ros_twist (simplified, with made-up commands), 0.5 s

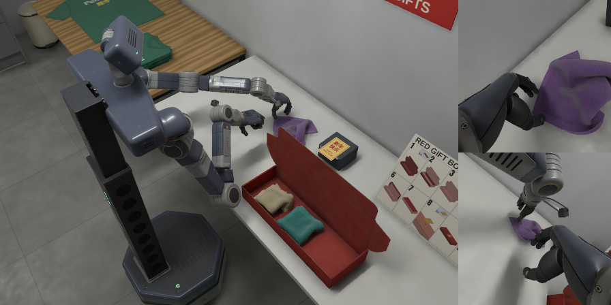R 459 -115 138, 18 0 -98, 98 0 18, 50, tips 15 14 125, 24 79 126, 6 80 125, -10 40 66, -21 39 60. L 670 -51 49, -1 0 -100, -100 4 1, 45, tips 15 -17 124, 24 -77 125, 6 -77 125, -10 -40 66, -22 -40 59. Base. Camera -267 -1130 1382, 34 58 -74, 81 -58 -7

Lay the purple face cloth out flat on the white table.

right_twist: {linear: {x: -0.001, y: 0.000, z: 0.000}, angular: {x: 0.00, y: 0.00, z: 0.00}}
right_gripper: {position: 0.051}
right_thumb: {thumb_x: 0.000, thumb_y: 0.000, thumb_z: 0.000}
right_index: {index_x: 0.000, index_y: 0.000, index_z: 0.000}
right_middle: {middle_x: 0.000, middle_y: 0.000, middle_z: 0.000}
right_ring: {ring_x: 0.000, ring_y: 0.000, ring_z: 0.000}
right_little: {little_x: 0.000, little_y: 0.000, little_z: 0.000}
left_twist: {linear: {x: 0.001, y: 0.000, z: -0.063}, angular: {x: 0.00, y: 0.00, z: 0.00}}
left_gripper: {position: 0.046}
left_thumb: {thumb_x: 0.000, thumb_y: 0.000, thumb_z: 0.000}
left_index: {index_x: 0.000, index_y: 0.000, index_z: 0.000}
left_middle: {middle_x: 0.000, middle_y: 0.000, middle_z: 0.000}
left_ring: {ring_x: 0.000, ring_y: 0.000, ring_z: 0.000}
left_little: {little_x: 0.000, little_y: 0.000, little_z: 0.000}
cmd_vel: {linear: {x: 0.000, y: 0.000}, angular: {z: 0.000}}
